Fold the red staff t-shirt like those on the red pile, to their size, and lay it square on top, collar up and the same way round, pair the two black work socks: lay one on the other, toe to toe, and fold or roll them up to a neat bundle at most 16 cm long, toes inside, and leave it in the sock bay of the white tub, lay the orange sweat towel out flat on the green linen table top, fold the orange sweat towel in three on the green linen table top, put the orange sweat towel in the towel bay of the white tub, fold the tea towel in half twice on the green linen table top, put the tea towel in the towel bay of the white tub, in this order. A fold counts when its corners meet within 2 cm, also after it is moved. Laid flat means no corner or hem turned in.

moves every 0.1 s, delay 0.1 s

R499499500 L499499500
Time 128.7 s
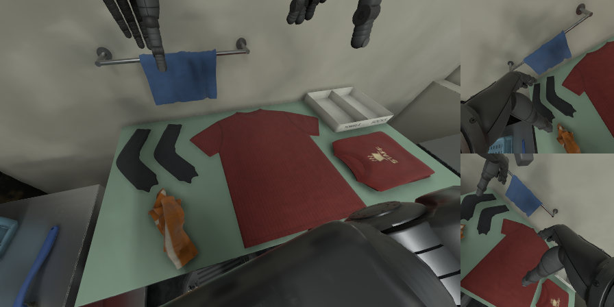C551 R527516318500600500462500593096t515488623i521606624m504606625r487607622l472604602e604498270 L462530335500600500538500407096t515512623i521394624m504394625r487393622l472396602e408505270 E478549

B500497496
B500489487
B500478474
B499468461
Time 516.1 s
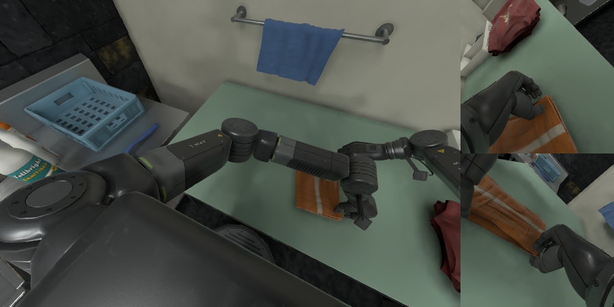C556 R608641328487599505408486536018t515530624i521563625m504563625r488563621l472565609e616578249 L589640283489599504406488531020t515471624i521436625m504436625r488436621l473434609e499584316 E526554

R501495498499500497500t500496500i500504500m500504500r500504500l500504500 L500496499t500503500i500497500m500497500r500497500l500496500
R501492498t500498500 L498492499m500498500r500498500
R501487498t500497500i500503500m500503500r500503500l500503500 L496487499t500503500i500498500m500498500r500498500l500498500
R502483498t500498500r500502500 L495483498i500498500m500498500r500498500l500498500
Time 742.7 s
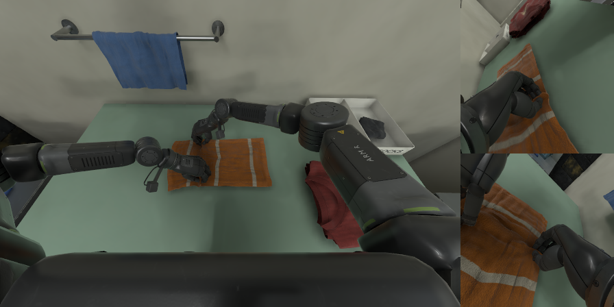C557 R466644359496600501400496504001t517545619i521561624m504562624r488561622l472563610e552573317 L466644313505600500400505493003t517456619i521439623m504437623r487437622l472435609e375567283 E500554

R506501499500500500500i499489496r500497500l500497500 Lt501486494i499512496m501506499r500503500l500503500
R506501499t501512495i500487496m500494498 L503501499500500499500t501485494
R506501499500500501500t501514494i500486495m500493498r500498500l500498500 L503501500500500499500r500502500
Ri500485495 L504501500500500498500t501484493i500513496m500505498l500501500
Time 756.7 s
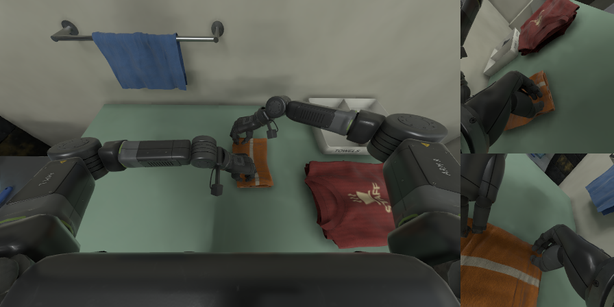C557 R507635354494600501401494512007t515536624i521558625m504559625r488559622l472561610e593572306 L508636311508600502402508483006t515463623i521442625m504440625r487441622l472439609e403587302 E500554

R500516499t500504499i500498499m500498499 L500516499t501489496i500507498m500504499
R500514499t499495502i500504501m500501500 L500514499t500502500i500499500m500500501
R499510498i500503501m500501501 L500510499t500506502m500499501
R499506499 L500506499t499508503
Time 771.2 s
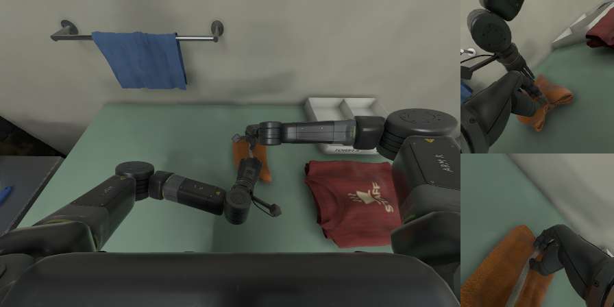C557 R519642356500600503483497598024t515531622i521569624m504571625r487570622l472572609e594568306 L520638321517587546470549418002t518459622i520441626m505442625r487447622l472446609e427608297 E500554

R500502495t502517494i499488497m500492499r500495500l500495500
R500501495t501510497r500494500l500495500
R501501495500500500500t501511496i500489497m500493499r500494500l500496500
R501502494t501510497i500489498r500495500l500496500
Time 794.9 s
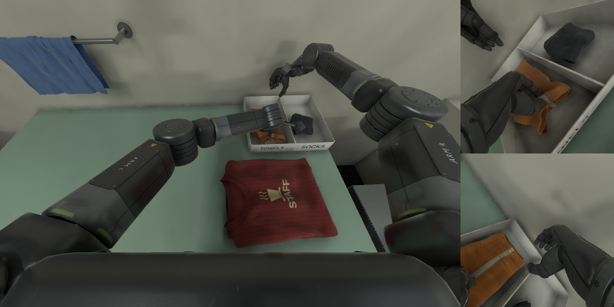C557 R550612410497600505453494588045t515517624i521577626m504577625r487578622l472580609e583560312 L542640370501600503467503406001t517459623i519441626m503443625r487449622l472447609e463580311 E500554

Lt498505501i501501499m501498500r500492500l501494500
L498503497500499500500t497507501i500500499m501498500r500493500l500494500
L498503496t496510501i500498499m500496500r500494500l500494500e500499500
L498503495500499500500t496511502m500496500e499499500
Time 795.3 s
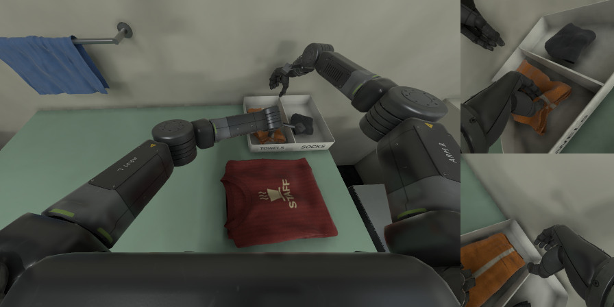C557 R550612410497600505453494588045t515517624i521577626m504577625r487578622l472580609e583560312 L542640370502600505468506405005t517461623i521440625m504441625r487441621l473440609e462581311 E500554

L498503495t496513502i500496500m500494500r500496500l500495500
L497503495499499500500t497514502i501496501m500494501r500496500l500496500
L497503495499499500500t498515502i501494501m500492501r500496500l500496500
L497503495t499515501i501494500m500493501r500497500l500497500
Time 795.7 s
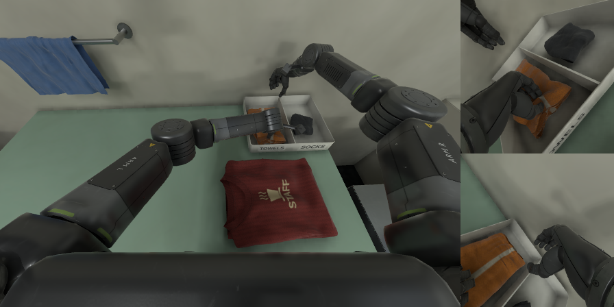C557 R549612410497600505453494588045t515517624i521577626m504577625r487578622l472580609e583560312 L542641369502600505469506405017t514468624i521436625m504436625r487436621l473434609e461581311 E500554

L497503495500499500500t500516501i500493500m500492501r500496500l500496500
Lt501515501i500494500m500493501
L498503495499498500500t501516501i500493501m500493501r500496500l500496500
L498503495t502517500i500492500m500492500r500495500l500495500
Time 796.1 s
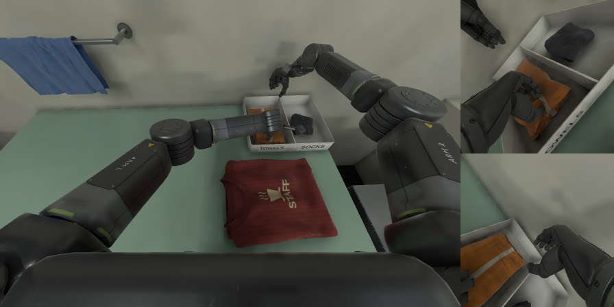C557 R549612410497600505453494588045t515517624i521577626m504577625r487578622l472580609e583560312 L541641368502600505470506405031t513475623i521430625m504429625r487432621l473430609e460581311 E500554

L498503494t502517501
L498503495t502517501i499493500m500492500r500495500l500495500
L498503495499499500500t502507501i500497500m500496500r500498500l500499500
Lt501501500i499500500m500499500r500502500l500503500
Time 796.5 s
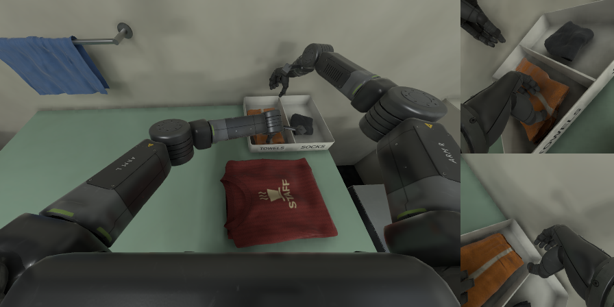C557 R549612410497600505453494588045t515517624i521577626m504577625r487578622l472580609e583560312 L541641367502600505471505404047t514485624i521423625m504422625r487426621l472424609e460581311 E500554

L498503495499498500500t501500500i500501500r500502500l500502500
L498503495t501502501i500499501m500499501r500497500l500496500
L498503495t501503501i500497501r500493500l500492500
L498503495500499501500
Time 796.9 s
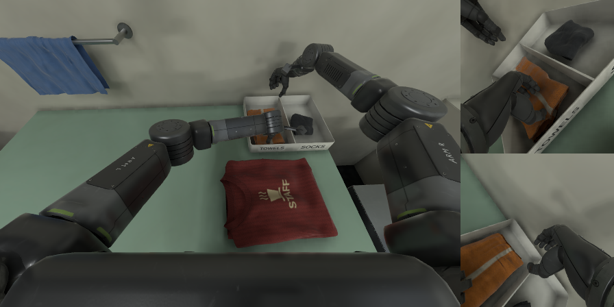C557 R549612410497600505453494588045t515517624i521577626m504577625r487578622l472580609e583560312 L541641366502600504473504404044t514481624i521423626m504421625r487426621l472423609e460581311 E500554

Lt501506501i500498500
Lt501507501
Lt501508501
Lt501509501
Lt501510501
Lt501510500i501498499
Lt501510500
Lt502511500
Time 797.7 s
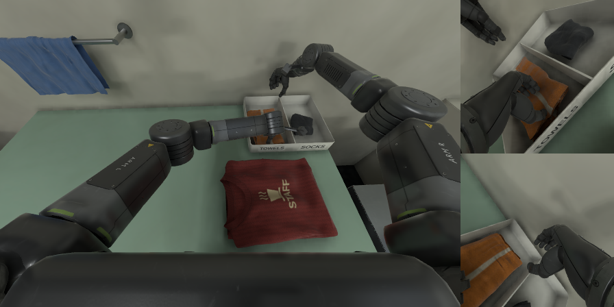C557 R549612410497600505453494588045t515517624i521577626m504577625r487578622l472580609e583560312 L541641365501600504473504404046t515483624i521422625m504421625r487421621l472418609e460581311 E500554

Lm499499500
Li500498501m499498500
L499502498t501510500
L499499498t501511500i500498501
L499493499m500497500
L499486500i500497500
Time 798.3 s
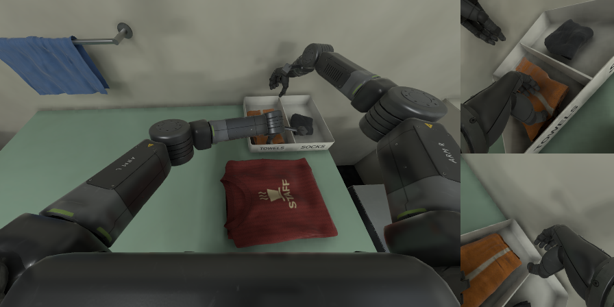C557 R549612410497600505453494588045t515517624i521577626m504577625r487578622l472580609e583560312 L541640365501600504473504404051t515488624i521421625m504422625r487421621l472418609e460581311 E500554

L498479502499500500500
L497475503499501500500t500493500i500503500m500501500r500504500l500504500
L496474505498502500500t500480499i499510499m500505500r500505500l500505500
L495475507498503500500t499497500i500502500m500501500r500499500l500499500
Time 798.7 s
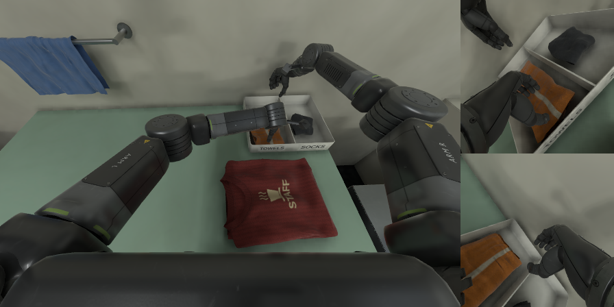C557 R549612410497600505453494588045t515517624i521577626m504577625r487578622l472580609e583560312 L540633366501600502473503404055t516490624i521421625m504420625r487423621l472421609e459578312 E500554

L493476509497503501500t499498500i500501500m501500500r500497500l500497500e498483505
L492475511497503501500t499504500i500496500m500498500r500496500l500496500
L491476512
L491479512498502500500i500498500
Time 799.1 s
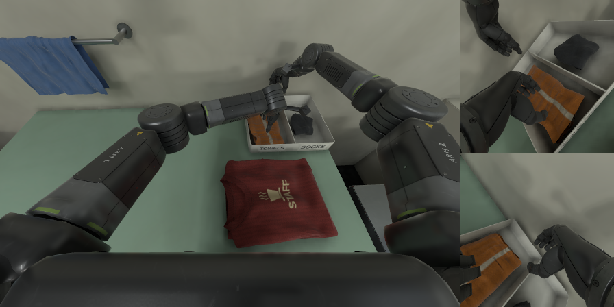C557 R549612410497600505453494588045t515517624i521577626m504577625r487578622l472580609e583560312 L538624370499600499469499405049t515485624i521422625m504421625r487421621l472418609e457572314 E500554

L491483511
L492488508499501500500
L495493504499501500500
hold
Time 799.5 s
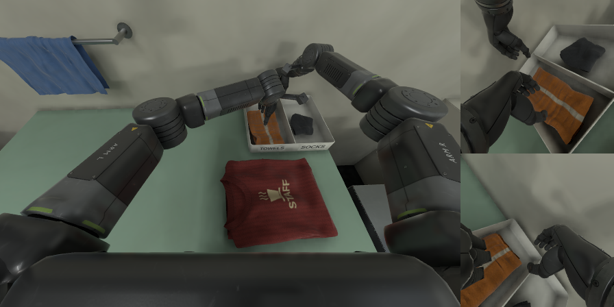C557 R549612410497600505453494588045t515517624i521577626m504577625r487578622l472580609e583560312 L535618374499600497467497406050t515486624i521421625m504420625r487420621l472418609e456569315 E500554

hold
hold
L500499498501500500500t500499500m500501500r500501500l500501500
L500499498502501500500t500497500i500503500m500502500r500503500l500502500
L501499496503502499500t500496500i500502500m501500500l500503500
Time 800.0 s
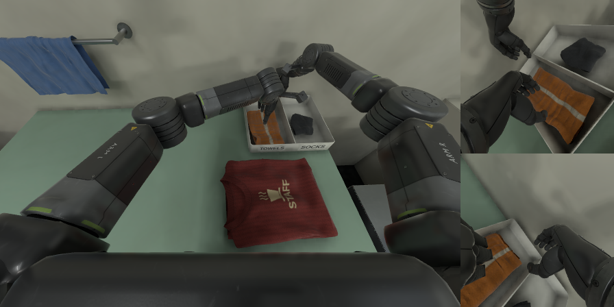C557 R549612410497600505453494588045t515517624i521577626m504577625r487578622l472580609e583560312 L535618374499600497467496406050t515486624i521421625m504421625r487420621l472418609e456568315 E500554

L503500495504503498500t501489499i500505500m500502500r500504500l500505500
L505501494505504497500t500497500i500503500m500504500l500503500
Ri500499500m500499500r500499500l500499500 L506501494506504497500t500495500i500504500m500502500r500504500l500504500
R499500498500501499500 L506502494507504497500t499501501i500502500m500501500r500502500l500501500
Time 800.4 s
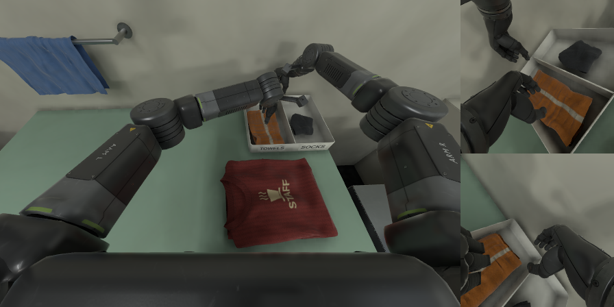C557 R549612410497600505453494588045t515517624i521577626m504577625r487578622l472580609e583560312 L536619373501600502463502407038t516478624i521426625m504423625r487425621l472423609e454570315 E500554

R499502498t500503500i500497500m500497500r500497500l500499500 L506503494507504497500t500498500i500505500m500504500r500505500l500504500
R498506497499503499500t500506500m500499500l500497500 L506505494506505497500t500498500l500504500
R498511496498504499500t500502500i500498500m500498500l500499500 L507504494506505497500t500496500i500505500m500504500r500505500l500504500
R497514495498505499500i500499500r500496500l500495500 L507505495506505497500m500504500l500504500
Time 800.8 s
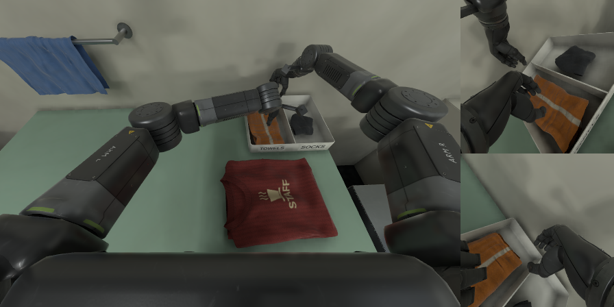C557 R550613410498600505455495589040t515519624i521575626m504575625r487575622l472578609e583561312 L539620371505599510458511410033t515477624i521430625m504427625r487430621l472427609e452572315 E500554

R497515495498505499500t500507499i500494499m500496499r500494500l500493500 L507505495506504497500t500497500i500505500m500504500r500505500l500505500
R497515495497505499500t500501500i500497500m500498500r500498500l500499500 L507506496506504497500t500497500i500503500m500504500
R497515495497505499500t500503500i500495500m500495500r500495500l500497500 L508506496505504498500t500496500i500505500m500504500r500505500l501505500
R497515495497506499500t500502500i500496500m500496500r500495500l501495500 L508508496503503498500t500496500i500503500m500504500e504504498
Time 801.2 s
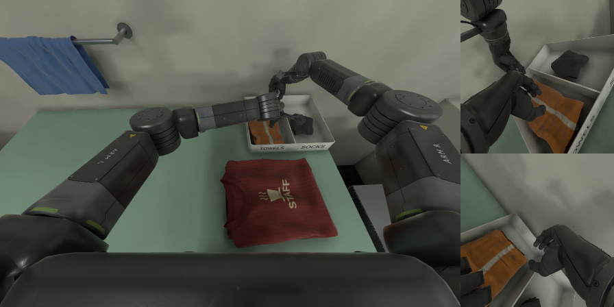C557 R549618408500600502460498592033t515523624i521571625m504572625r487571622l472572609e583562312 L542622370509598516454519413025t515473624i521435625m504432625r487434621l472432609e451575314 E500554

R497515495498506499500t500506500i500495500m500495500r500495500l501495500 L509510496502503499500t500496500i500505500m500504500r500504500l500505500
R497516495497505499500t500503500i500495500m500495500r500495500l500495500 L509512497502502499500t500496500i500503500m500504500
R497516495497505498500t500505500i500496500m500495500r500495500l500495500e492502502 L509513497502502499500t500496500i500504500m500504500r500504500l500504500
R497514496498505499500i500495500m500495500r500495500l500495500 L509514498501502499500t500496500m500504500
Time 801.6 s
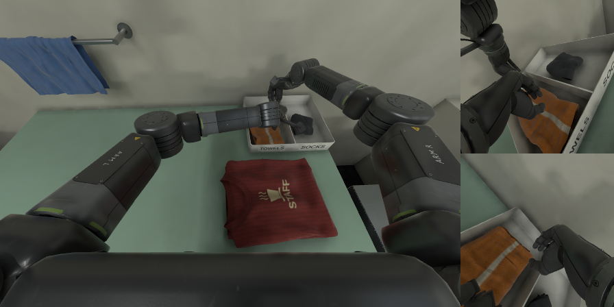C557 R548626406501600498468503595023t515527624i521565625m504566625r487565622l473568610e582564312 L546627369512597520450524416014t515468624i521440625m504437625r487440621l472438609e453577314 E500554

R497511496498505499500i500495500m500495500r500496500l500495500 L508513498501502499500t500496500i500503500m500504500r500503500l500502500
R498509496t500503500m500496500 L506510498501502499500t500498499m500501500
R498507496499502499500t500503500m500497500 L504508498t500491497i500506498m500502499
R499511495t500503500 L501511499t499499500i501500500m500502500
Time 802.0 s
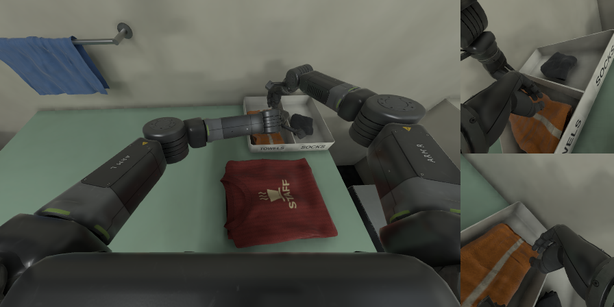C557 R547631405502600494473506596015t515530624i521560625m504561625r487560622l472562610e579565313 L550631369513597521449525418006t516464624i521443625m504441625r487443621l472440609e456581312 E500554

R499516493t500501500i500499500 L500517499t500498500i500501500m500501500
R499519494t500506498i500496499m500498499 L499519499t501493498i499504499m500502500
R499516497t499501500i501500500m501500500 L499517499t500502501i500499500m500501500
R499512499t500502500i500499500m500499500r500496500l500497500 L499512499
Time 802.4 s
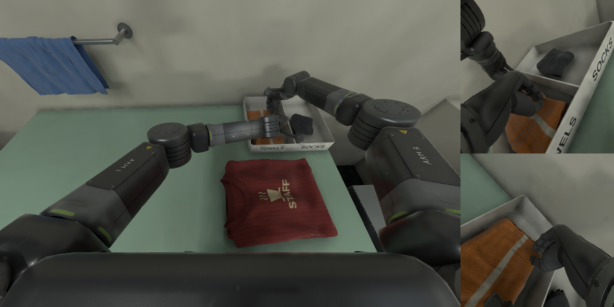C557 R547636404502600494474506596010t516533624i521558625m504558625r488559622l472561610e580568312 L551637369514597522448526418001t515460623i521445625m504443625r487443621l472441609e458584310 E500554

R499508499t501506499i500497499m500498500r500494500l500494500 L499507499i500497501m500500501
R499503500t501511497i499494498m500497499 Lt500504501i500497501
R499501502t501508497r500496500l500496500 Lt500505501i500497501
R499501503t500502500i500498500l500497500 Lt500506502
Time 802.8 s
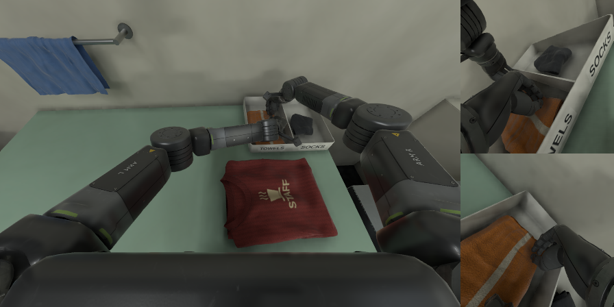C557 R547641404502600494474506596000t516540623i521554624m504556625r487554622l472556610e578570313 L551641369514597522448526418000t515459623i521444625m504444625r487443621l472441609e459586310 E500554

R499500505t500498501i500500501m500500501 Lt500507502m500499500
R497500505t500497501i500501501m500501501
R496500505r500499500l500499500 Lt500508502
R496500505t500497501
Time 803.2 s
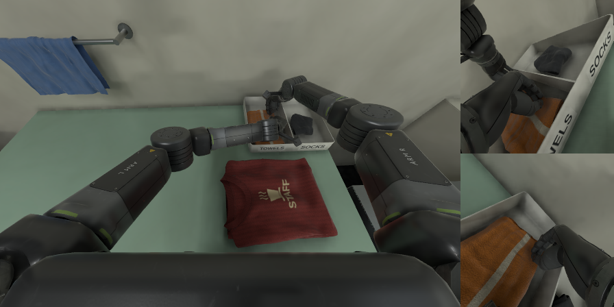C557 R547641406502600494474506596000t515540623i521552624m504554624r487551622l472553610e575571314 L551641369514597522448526418001t515460623i521443626m504444625r487443621l472441609e459586310 E500554

R495500506r500499500 Lt500509502
R495500505t500498501
R495500504i500503501 Lt500510503
R495499503t500499500
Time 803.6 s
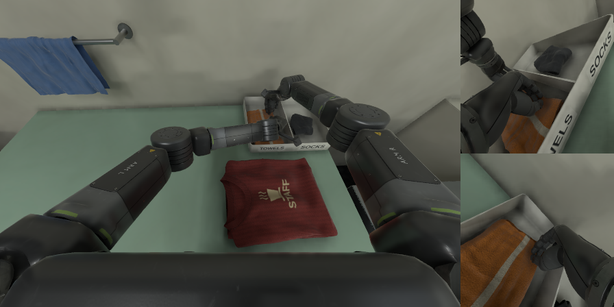C557 R546641408502600494474506596000t515537624i520551624m504553624r488550622l472552610e569572315 L551641369514597522448526418002t515460623i521443626m504444625r487443621l472441609e459586310 E500554

R496499503l501499500 Lt500510503i500501500
Lt500511503
Lt500511502
Lt500512502
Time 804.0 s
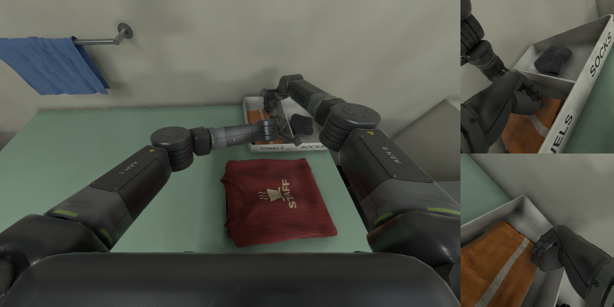C557 R545641410502600494474507596003t515535624i520551624m504553624r488550622l473552610e565572315 L551641369514596522448526418002t515461624i521443626m504444625r487443621l472441609e459586310 E500554

Li500501499m500499501
L498503498
R499498500 Lt500512503
R499495500
R498489500 Lt501513502m500498500
R499482499
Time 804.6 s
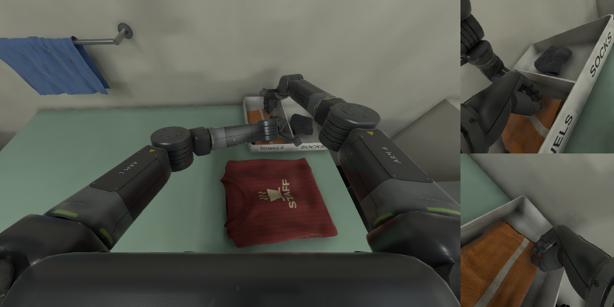C557 R545641410502600494474507596003t515535624i520552624m504553624r488550622l473551610e565572315 L551641369514596522448526419002t515461624i521444625m504444625r487443621l472441609e459586310 E500554

R500477499501499500500i501502501r500501500l499501500
R500475498502498500500t500499501i501504501m500503501r500505500l500505500 Lt501513503
R500476499502496501500t500496501i500507501m500507501r500510500l500508500 Lt500502501m499500500r500504500l500505500
R500478499503495501500t500494500i500509500m500508500r500514501l500513500 Lt501493498i500503499m500502499
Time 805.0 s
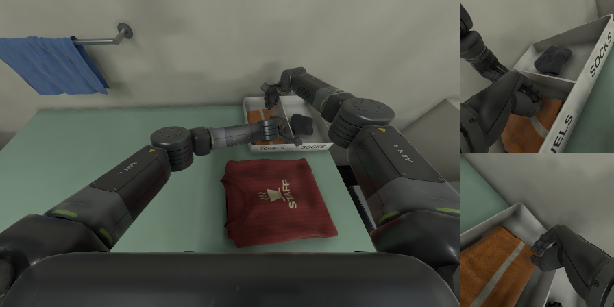C557 R545633410503600495473505596005t515535624i521555625m504556625r488552622l472553610e571568315 L551641369514596522448526419005t515463624i521444625m504443625r487443621l472441609e459586309 E500554

R501479500503495501500t500497500i500505500m500505500r500508500l501506499 Lt501488496i500506498m500504499r500504500
R502481500503495501500t500495500i500506500m500506500r500508500l500509500e511491498
R502484500503495501500t500497500i500503500m500503500r500503499l500505500e508492499 Lt501495498i499503499m500502499l500501500
R502487500503495501500t500494500i500505500m500505500r500505500l499508500 Lt500498499l500501500
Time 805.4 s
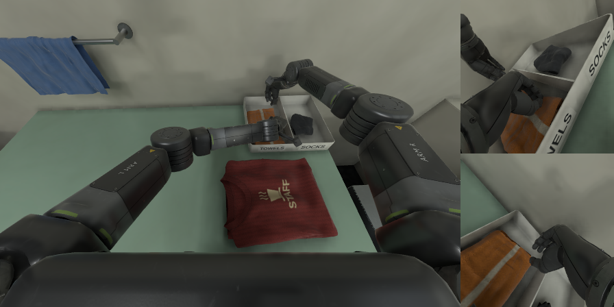C557 R546626410501600499467501594019t515530625i521564626m504564625r488564622l473564609e576565314 L551641369514597522448526418000t515455622i521447624m504445625r487447622l472446609e459586309 E500554

R502489500502496501500t500497500i500503500m500503500l500504500 Lt500499500i500501500m500501500
R501494500501497501500t500496500i500504500m500504500r500504500l500504500 Lt500500501
Rm500502500r500502500 Lt500501501
Li500501500r501502500l500501500
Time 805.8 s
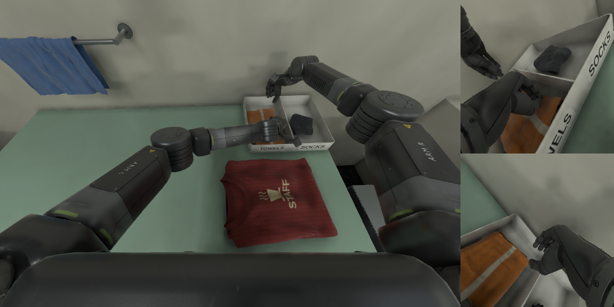C557 R546622411500600502462498592028t515526624i521568626m504568625r488569622l473571609e578564314 L551641369514597522448526419000t515456622i521446624m504445625r487448622l472446609e459586309 E500554

R499498499 Lt500502501
Lt500503501i500501500
Lt500504501
Ll500501500
Li499500500
R499498498 L498500499t500504502
R500496498 L498496500t500505502m500500501
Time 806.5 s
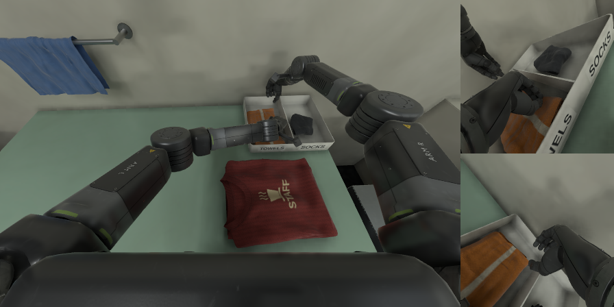C557 R547622411500600502461498592031t515524624i521570626m504570625r487570622l473573609e577564314 L551641369514597522448526419000t515457622i521445625m504446625r488449622l472448609e459586309 E500554

R501493498 L498490500
R503489497 L498482501t500504501r500501500e498488506
R503486496 L498476501m500499500l500499500
R504484496 L497472502498499501500t500503500i501498500m500498500r499496500l500496500
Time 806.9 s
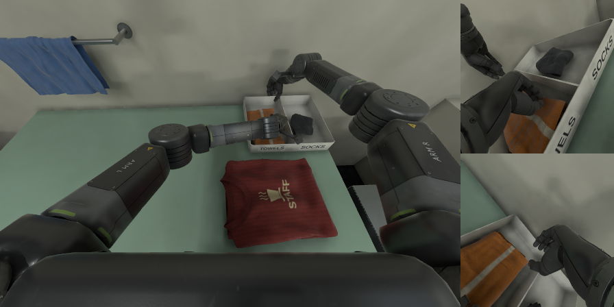C557 R547620410500600502461498592031t515524624i521570626m504570625r487570622l473573609e579563313 L551638369514597522448526418000t515460624i520445625m504446626r488450622l472448609e458584310 E500554

R504483496 L496473501497498502500t500505500i501495500m500495500r499490500l500490500
R505483496 L494473502497497502500t500507500i500494500m500493500r500492499
R504484496 L492475502497497502500t500505500m500495500r500493500
R503485496 L490475503497497502500t500505500i500495500m500495500r500493500l501493500
